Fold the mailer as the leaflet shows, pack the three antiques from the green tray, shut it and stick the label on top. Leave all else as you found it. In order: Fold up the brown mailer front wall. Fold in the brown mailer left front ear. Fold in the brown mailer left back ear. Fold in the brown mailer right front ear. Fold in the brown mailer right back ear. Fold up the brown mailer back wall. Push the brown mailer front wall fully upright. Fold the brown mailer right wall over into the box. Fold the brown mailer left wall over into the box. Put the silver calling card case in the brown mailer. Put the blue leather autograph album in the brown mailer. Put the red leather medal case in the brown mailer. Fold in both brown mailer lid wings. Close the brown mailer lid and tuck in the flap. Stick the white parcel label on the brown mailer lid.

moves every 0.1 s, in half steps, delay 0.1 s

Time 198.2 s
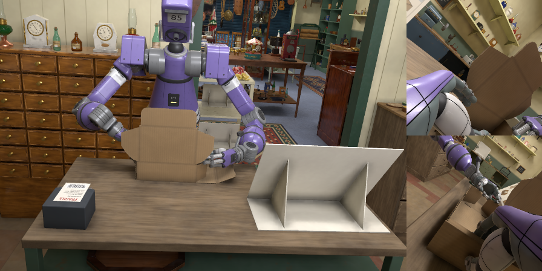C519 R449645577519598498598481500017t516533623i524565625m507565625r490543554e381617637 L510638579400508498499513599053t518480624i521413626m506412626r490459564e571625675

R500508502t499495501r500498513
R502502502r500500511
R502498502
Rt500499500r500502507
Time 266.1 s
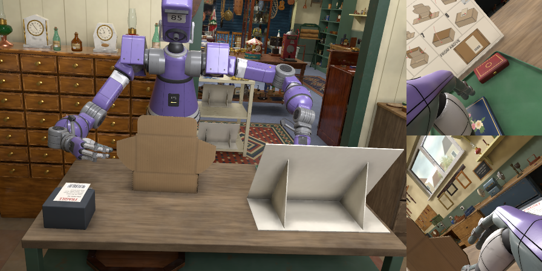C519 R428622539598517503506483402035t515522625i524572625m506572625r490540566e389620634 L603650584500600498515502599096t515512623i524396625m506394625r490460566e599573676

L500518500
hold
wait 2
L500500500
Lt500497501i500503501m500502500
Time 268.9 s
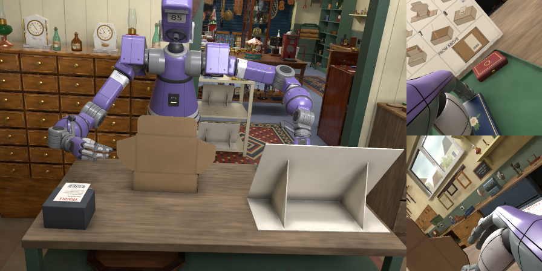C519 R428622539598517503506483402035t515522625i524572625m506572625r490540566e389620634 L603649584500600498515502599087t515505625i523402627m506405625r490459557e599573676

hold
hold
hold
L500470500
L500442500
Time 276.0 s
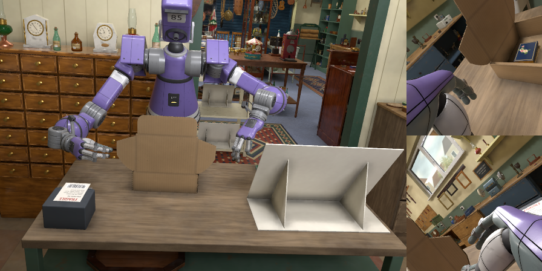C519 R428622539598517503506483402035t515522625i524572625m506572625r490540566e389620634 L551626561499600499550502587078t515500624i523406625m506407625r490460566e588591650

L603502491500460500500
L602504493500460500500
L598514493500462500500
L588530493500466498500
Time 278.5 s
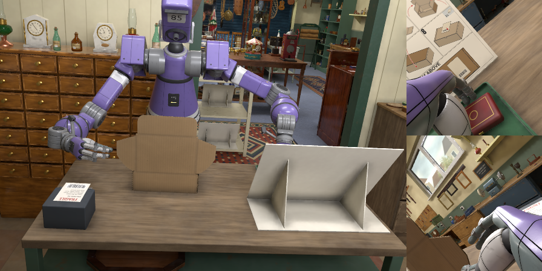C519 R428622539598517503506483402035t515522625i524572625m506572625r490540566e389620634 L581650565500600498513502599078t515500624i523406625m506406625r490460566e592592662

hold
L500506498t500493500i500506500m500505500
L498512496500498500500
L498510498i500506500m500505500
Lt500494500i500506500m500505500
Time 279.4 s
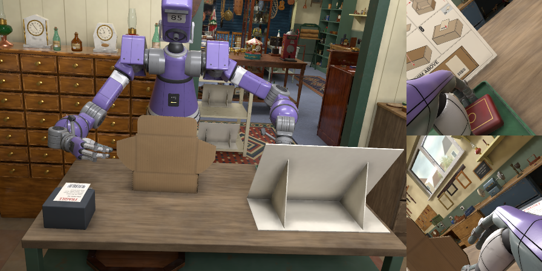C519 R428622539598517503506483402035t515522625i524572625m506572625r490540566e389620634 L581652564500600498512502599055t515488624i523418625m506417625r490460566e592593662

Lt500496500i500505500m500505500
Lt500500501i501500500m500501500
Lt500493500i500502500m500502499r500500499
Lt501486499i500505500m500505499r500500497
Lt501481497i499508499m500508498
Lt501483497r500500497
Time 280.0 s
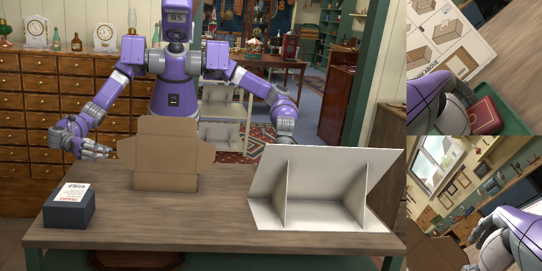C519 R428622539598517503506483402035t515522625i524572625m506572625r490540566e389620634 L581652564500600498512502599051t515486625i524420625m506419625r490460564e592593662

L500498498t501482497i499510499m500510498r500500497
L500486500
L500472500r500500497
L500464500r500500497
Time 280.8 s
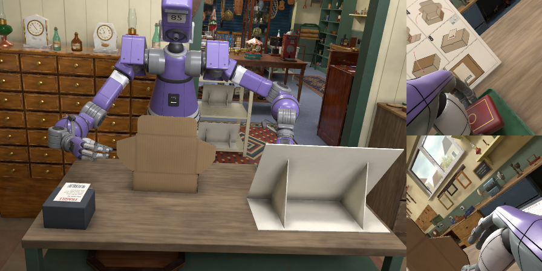C519 R428622539598517503506483402035t515522625i524572625m506572625r490540566e389620634 L581645564500600498512502599050t515485624i524420625m506420625r490459557e593590662

Lr500499499
L500492500
L494454500
L482420499500498500500r500499499
L448428499500496500500
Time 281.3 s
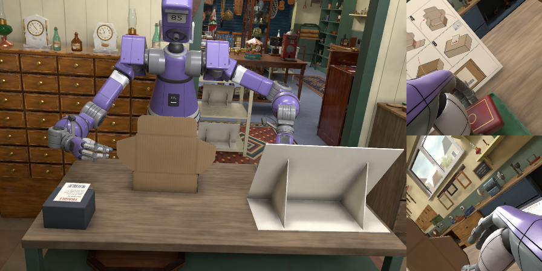C519 R428622539598517503506483402035t515522625i524572625m506572625r490540566e389620634 L579636564500600498512502599050t516485624i524420625m506420625r490458556e594587662

L414452500500496500500
L394476499502494500500
L394488499502494500500
L390492500500494500500e474528457
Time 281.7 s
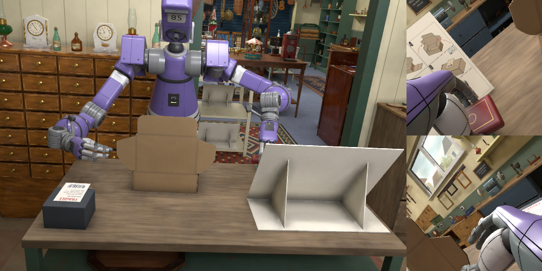C519 R428622539598517503506483402035t515522625i524572625m506572625r490540566e389620634 L559629564500600499508501600050t516485624i524420625m506420625r490457555e591591657

L388490500500494500500
L390490500500496500500
L388492500500496500500
L388492500500494500500
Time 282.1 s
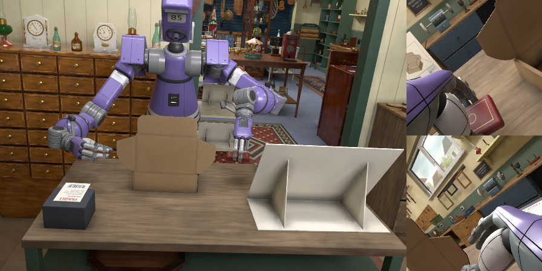C519 R428622539598517503506483402035t515522625i524572625m506572625r490540566e389620634 L535627564500600498504502600050t516485624i524420625m506420625r490457555e583598645

L388492498500494500500
L390492498500494500500
L392494494500496500500e427518434
L390500488500496500500e419514436
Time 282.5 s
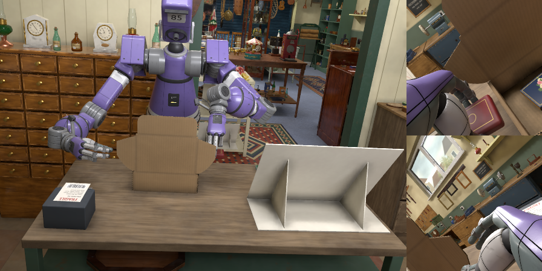C519 R428622539598517503506483402035t515522625i524572625m506572625r490540566e389620634 L511626563500600498499502600050t516485624i524420625m506420625r490457555e568604631

L393506483500494500500e413514441
L391508478500494500500e407510447
L399514475500494500500e410508455
L417532478e427512474
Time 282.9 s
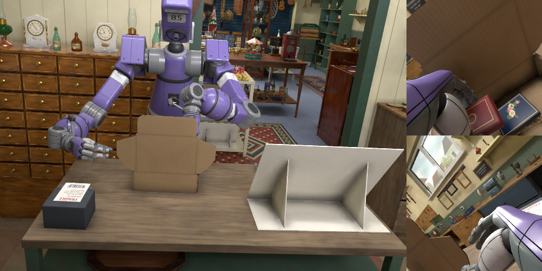C519 R428622539598517503506483402035t515522625i524572625m506572625r490540566e389620634 L488628559500600499494501600050t516485624i524420625m506420625r490457555e548606619

L439554483500498500500e448520491
L467566488e472524507
L490572493e493526518
L502558496498500502500e503520518
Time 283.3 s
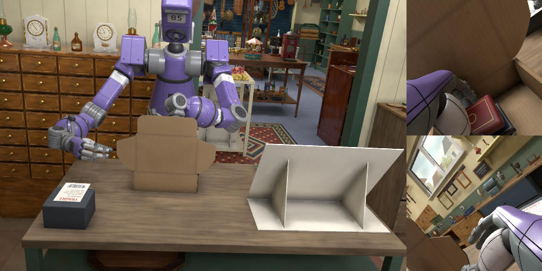C519 R428622539598517503506483402035t515522625i524572625m506572625r490540566e389620634 L480641556501600499493501600050t516485624i524420625m506420625r490457555e541610620

L502540498
L502522500
hold
hold
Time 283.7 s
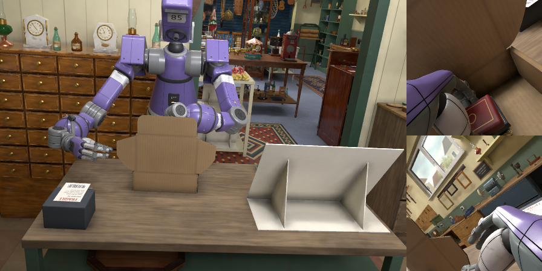C519 R428622539598517503506483402035t515522625i524572625m506572625r490540566e389620634 L480645556500600498493502600050t515485624i524421625m506420625r490457555e541612621

hold
Lt500491499i500505500m500504500
R500500500 Lt500499500i500500501m500501500
Lt500501500i500499500m500499500
Lt500501500i500498500m500498500
Lt500502500i500498499m500498500
Lt500503500i500497500m500497500
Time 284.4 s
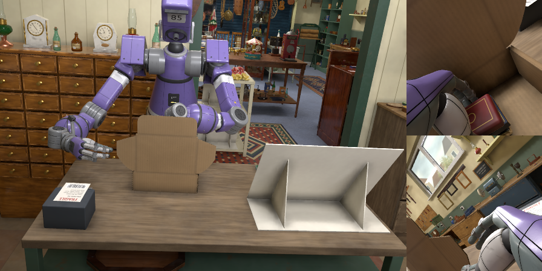C519 R428622539598517503506483402035t515522625i524572625m506572625r490540566e389620634 L480646556500600498493502600055t515487624i524418626m506418625r490457555e541612621

L500500500t500509500i500493500m500493500r500501504
Lt500507500m500494500r500501505
Lr500501505
Lm500499500r500501506
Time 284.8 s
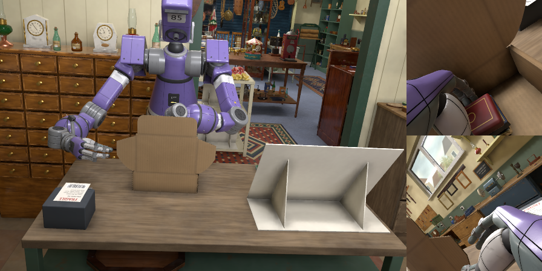C519 R428622539598517503506483402035t515522625i524572625m506572625r490540566e389620634 L480646556500600498493502600068t515495625i524412626m506411625r490458560e541612621

Lr500501505
Lr500501504
Lr500501502
hold
Lr500500501
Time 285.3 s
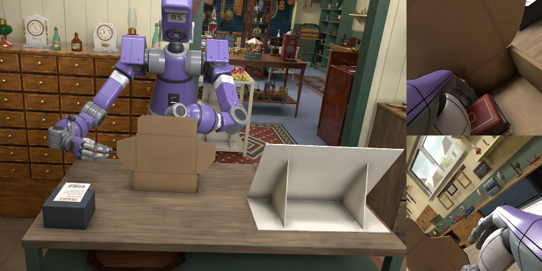C519 R428622539598517503506483402035t515522625i524572625m506572625r490540566e389620634 L480646556500600498493502600069t515495624i524411626m506411625r490460565e541612621

L500480502t500495500i500505500m500506500
L502444502t500489500i500510500m500511500
L510416507500500502500t500488500i500511500m500512500
L521408513500500508500t500489500i500511500m500512500
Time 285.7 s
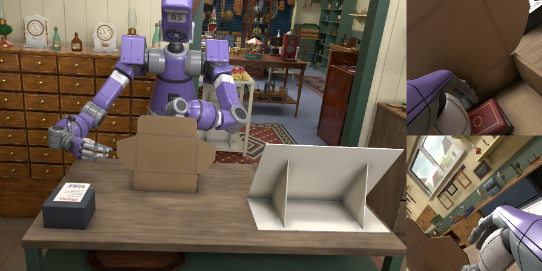C519 R428622539598517503506483402035t515522625i524572625m506572625r490540566e389620634 L481636557499600498493502600051t515487625i524420626m506421625r490460566e542609619

L539428514499502516500t500492500i500505500m500505500
L556458507499504528500t500498500i500505500m500504500e571496530
L566482501498506534500t500497500i500503500
L570492500498506536500i500503499m500503499
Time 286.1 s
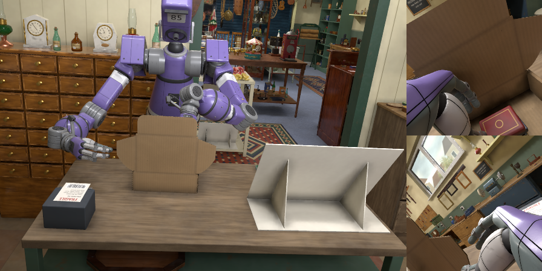C519 R428622539598517503506483402035t515522625i524572625m506572625r490540566e389620634 L491625558482598497496502600038t515480625i524427626m506427625r490460566e555608625

L570496502498506536500t500492499i499505499m500505499r500500498
L568496501498504538500t500499500i500501500m500501500r500501500
L570496500496504538500m500499501r500500501
L570498500496504536500i500498500r500500501
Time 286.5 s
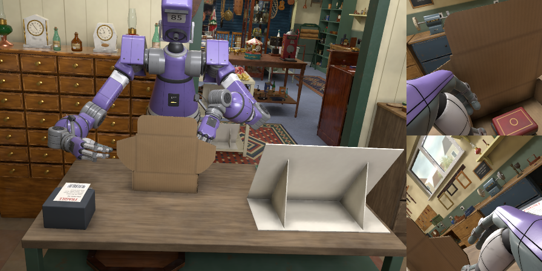C519 R428622539598517503506483402035t515522625i524572625m506572625r490540566e389620634 L505624558455589496499504600032t515477624i524429625m506430625r490460566e570610639

L566498499498504536500i500499500
L568498499498506536500
L566498499496506536500
L566498497496504536500
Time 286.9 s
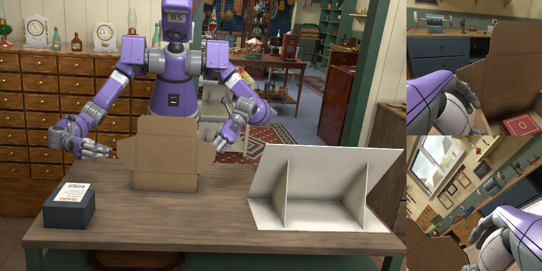C519 R428622539598517503506483402035t515522625i524572625m506572625r490540566e389620634 L518622558434575497502506600035t515478625i524428625m506429626r490460566e578609651

L558498493496504536500
L547500486496504536500
L531502478496504538500
L520504469494502538500
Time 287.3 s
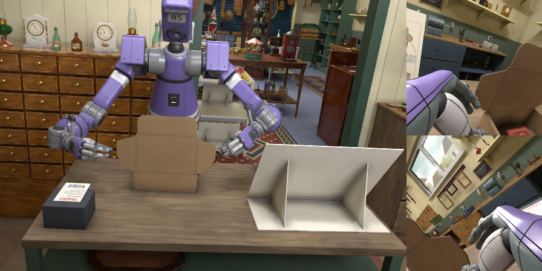C519 R428622539598517503506483402035t515522625i524572625m506572625r490540566e389620634 L528621556416554497502509600035t515478625i524428625m506429626r490460566e577613654

L508504462494502536500
L500506458494502536500
L494506454494502536500
L492506452494502536500
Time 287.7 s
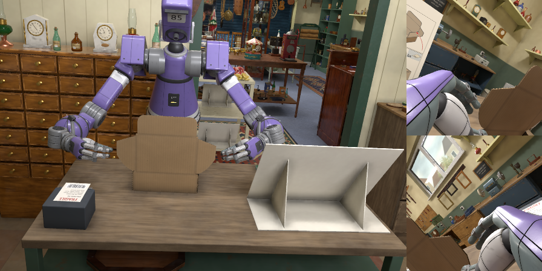C519 R428622539598517503506483402035t515522625i524572625m506572625r490540566e389620634 L528621547404529497501514599035t515478625i524428625m506429626r490460566e566618645

L494504464495502528500
L495502482
hold
hold
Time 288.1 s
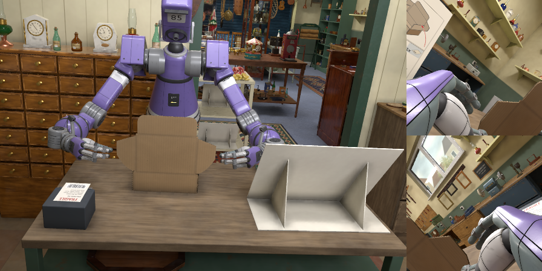C519 R428622539598517503506483402035t515522625i524572625m506572625r490540566e389620634 L527621542402517497500517599035t515478625i524428625m506429626r490460566e560619639

hold
R524504501 L478506499
R546508502 L456510500
R548508508498502500500 L454510506
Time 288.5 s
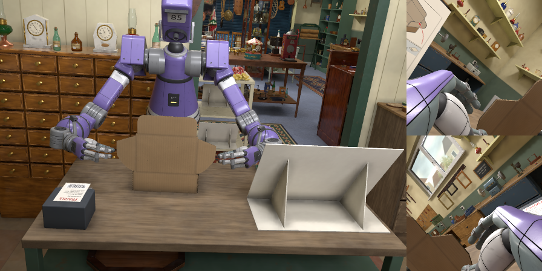C519 R433622539598517503506483402035t515522625i524572625m506572625r490540566e391622634 L522623542402517497500517599035t515478625i524428625m506429626r490460566e558620639

R533504516e499514520 L467504512
R519502521e491510524 L479502521
R505500524e489510523 L491500524
R501500526e491510526 L497500526
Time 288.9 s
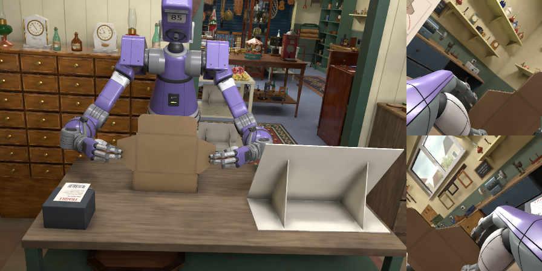C519 R437623543598517502505483402035t515522625i524572625m506572625r490540566e390625639 L518623545402518497500517599035t515478625i524428625m506429626r490460566e558623644

R505500526e491510526 L497500526
R507500524e493508524 L493500524e513506525
R507500522e495508522 L491500522
R505498514e497504512 L493498514
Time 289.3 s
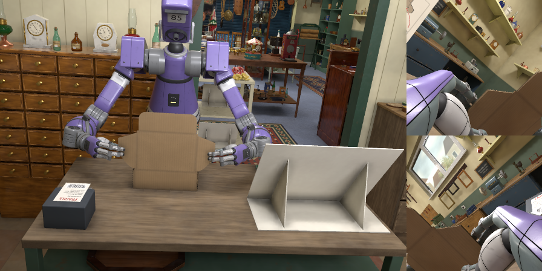C519 R439623548598517502505482402035t515522625i524572625m506572625r490540566e388627644 L516623550402518497500517599035t515478625i524428625m506429626r490460566e560625649

Re500502504 L498500506
hold
Ri500499500
R500498500502500502500t500504500i500497500m500497500 L500498500500500498500t500496500m500504500
R500492498505504510500t500506500i500495500m500495500 L500492498505496490500t500494500m500506500
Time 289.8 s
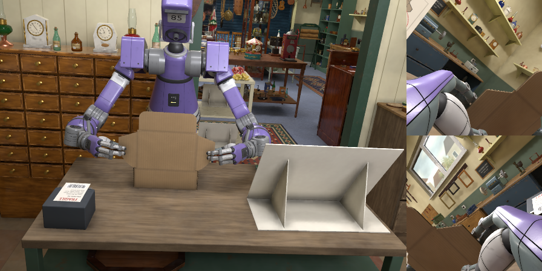C519 R439623549598517502505483402035t515522625i524572625m506572625r490540566e388627645 L516623551402518497500517599035t515478625i524428625m506429626r490460566e561625650

R500486496509508518500i500499500m500495500 L500484496511492483500
R500480496511510523500t500505500i500501500m500495500 L500480496513492479500t500495500m500501499
R498478496511510525500t500505500m500495500 L500478494513490479500t500495500
R498480494511510525500m500494500 L500480494513490477500
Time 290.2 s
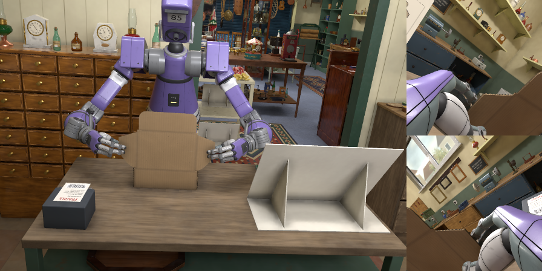C519 R439620548595531498502490401025t515529625i524571626m506566626r490540566e379621645 L516620550405530494497509599026t515471625i524428625m506433625r490460566e569619650

R500482494511508523500t500504500m500499500 L500482494511492477500t500496500m500499500
R502482496509506524500t500505500 L498482494507494474500t500496500
R502482496505504528500t500505500 L496482494505496472500t499496500
R502484494500502530500t500505500 L496484496504498470500t499496500
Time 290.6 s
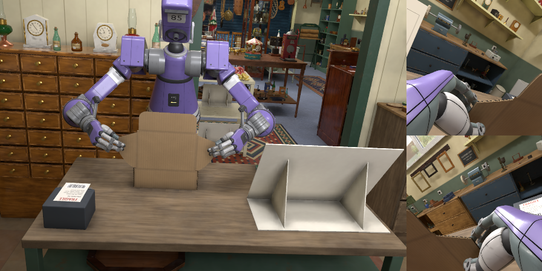C519 R439617547588548496497497400019t515534625i524571626m506564626r490540566e373613641 L516617549413548491492503600021t516466625i524428625m506432625r490460566e575611647

R504486492501500528500t500505500 L498486494501500472500t500495500
R502490494501500520500t500505500 L498490494501500480500
R500496494499500510500t500505500 L500496494501500490500t500495500
R500498494500500506500t500502499i500498500m500497499 L500498496500500494500t500495500
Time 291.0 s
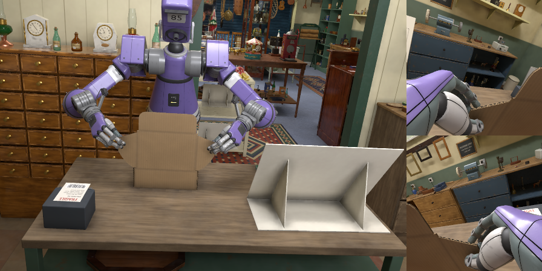C519 R439615545578562496497497400013t515540625i524571626m506564626r490540566e372609637 L516615547422562491492503600016t515461625i524428625m506432625r490460566e576607644

R500498496500500504500t500506497i500494499m500494498r500500499 L498500496500500496500t500499499i500501500
R500500498t499502500i500495500m500494500r501500500 Lt500495498i500504500m500504500r500500499
R500500498500500502500i500495500 L500500498t500498500i500502500m500502500r500500499
Rt500495501i500496500m500502500 Li500505500m500505500r500500501
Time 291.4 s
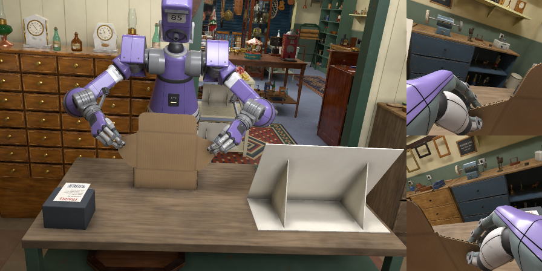C519 R439615544577564496497496400005t515543624i524566625m506560625r490540566e373608636 L516615547424564492492503600010t515457624i524430625m506434625r490460566e576607643

Rt500496500i500495500m500502500 Li500505500m500505500r500500501
Ri500495500 Li500505500
Ri500495500r499500500 Li500505500m500505500
Ri500495500 Lt500501500i500505500m500505500
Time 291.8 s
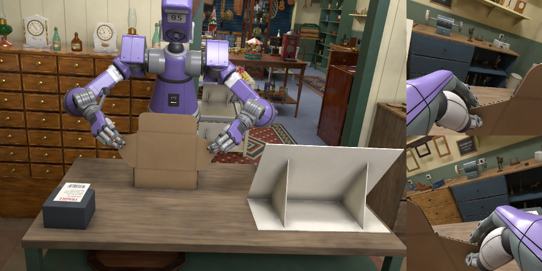C519 R439615544576564496497496400007t515539624i524561625m506561625r491540566e373608636 L516615547423564491492504600005t515457625i524436625m506439625r490460566e576607643

Ri500495500 Li500505500m500505500
Ri500495500 Li500505500m500499500
Ri500494500 Li500505500m500498500
Rt500502499i499498499m500499499 Li500505500
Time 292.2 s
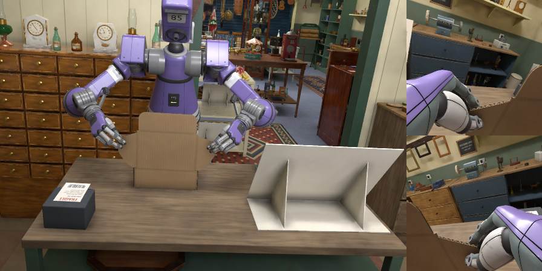C519 R439615544576564496497496400005t515539624i524556626m506561626r490540566e373608636 L516615547423564491492504600002t515459625i524442626m506441625r490460566e576607643

Rt501508497i499496498m500496498r500500499 Li500506500
Rt502515495i498495497m500493497r500500497 Lt501494498i499502499m500503499r500500499
Rt502516494i498492497m500493497 Lt501487495i499505497m500506497r500500497
Rr500500497 Lt502481492i498507496m499509496
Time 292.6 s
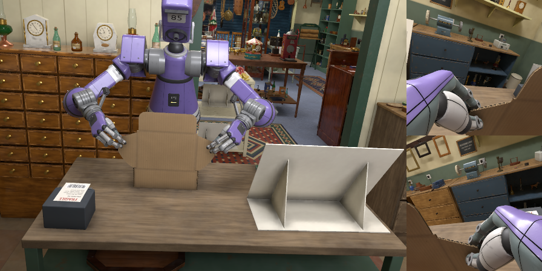C519 R439615544576564496497497400000t515542623i524555625m506557624r490540564e373608636 L516615547423564491492504600001t515458625i524444626m506441625r490460566e576607643

R500500500i498490496m500495498r500500497 Lm499507497r500500497
Lt502484494i498509497r500500497
Rr500500497 Lr500500497
R500500502500502500500 L500500500500498498500r500500497
R500500506500514500500t501513495r500501497 L500500504500486498500
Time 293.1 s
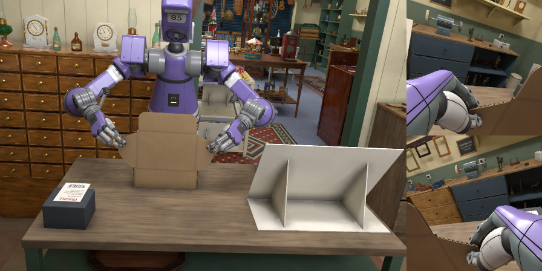C519 R439615544576564496497496400000t515542623i524555625m507556623r490540560e373608636 L516615547424564491492504600000t515456624i524444625m506443624r490460561e576607643

R501500510498528500500 L497500510500472500500r500499497
R503500514500532500500 L497500514500468500500
R505500514502532498500i498491497r500501498 L495500514502466500500
R507500512506534498500 L493500512506466502500i498508497r500499498
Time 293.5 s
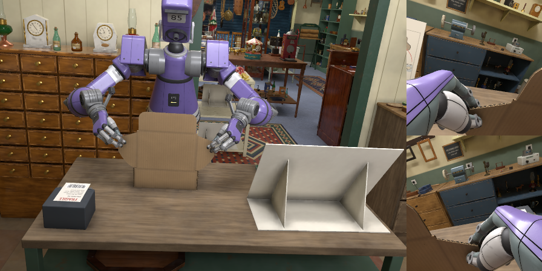C519 R439615546574564481478497402000t515542623i524554625m507557624r490541558e373612641 L516615548427565477473504596000t515456624i524444625m506442625r490459558e576610647

R509500512508532496500 L489500511510468505500
R511500511510532495500 L487500511512468507500
R514500509512530495500t503512496i498493497m499493497r500501500 L486500509512470507500t503486494m500509496r500499499
R518500507514530493500 L482500505514472509500e471516480
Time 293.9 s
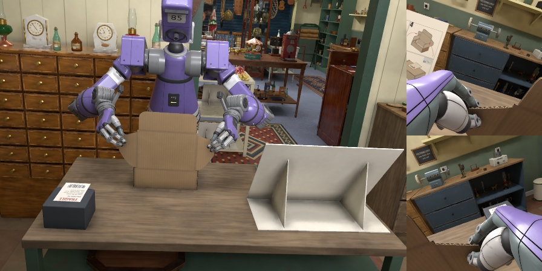C519 R440615548569564467455503411000t513543623i523554625m507558624r490542556e378617641 L515615550432564464450496587000t513455624i523445625m506440625r490458556e572615647

R520500505514528493500 L480500503514472509500e469512476
R518500503508516494500 L482500501510484507500e477510481
L486502501504496502500e487506489
Rt505510496i499491496m499491496 Lt505487495m499510496
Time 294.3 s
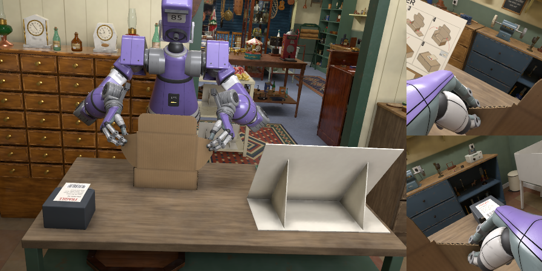C519 R441614548566564460441511420000t513544623i523555625m506558624r490543556e383619638 L513615550436564457437488577000t513455623i523444625m507441625r490457556e568616644

hold
hold
hold
hold
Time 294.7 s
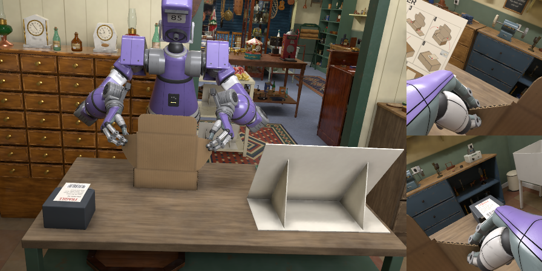C519 R441614548566564460441511420000t514543623i524555625m506557624r490543556e383619638 L513614550436564457437488576000t514455624i523444625m506441625r490457556e568616644

hold
R515502515508512498500t504510496i499494498m500494497 L485502511508490502500t504488496i499508497m500508497
R523500529512526499500t504508498i499495499m500495498 L479500523512476503500t504490496i499507497m500506497
R527500529510534497500t504506498i499496499m500496498 L473500525510468505500t504492497i499506498
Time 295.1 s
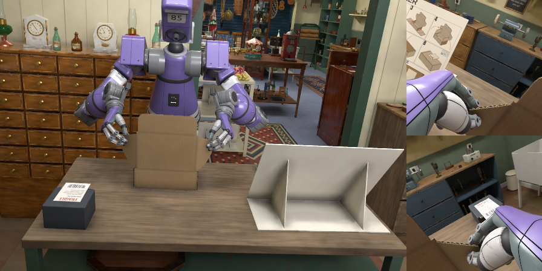C519 R442614550564565458436514425000t514543623i524555625m506557623r490543556e386621637 L512614552439565456432485572000t514456624i524444625m507442625r490457556e565618643

R527500521506536492500t503505498e551518481 L471500521506464508500t503493497i499505498m499505498
R529502518505536490500t503504498i499496498 L471502517504466508500
R529502516503536490500m500497499 L471502513504466508500t503493498m499504499
R531504512503534490500t502504499m500498500 L469502510501466510500t503493498m500503499
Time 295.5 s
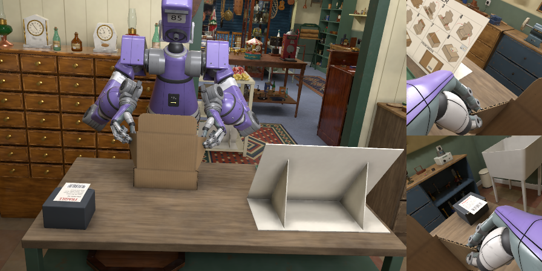C519 R447614554554563444419521445000t515541623i524555625m506557623r490543556e398625634 L508614555449564443417479551000t515457624i524444625m506442624r490457556e554623639

R530504510501534490500m500499500 L470504508499466512500i499504499e445514481
R530504508501536490500 L470504506499466512500t502493498e445510481
R530504506499534490500 L470504504499468510500r500500501
R522504503500520494500i499496499 L478504501500480506500
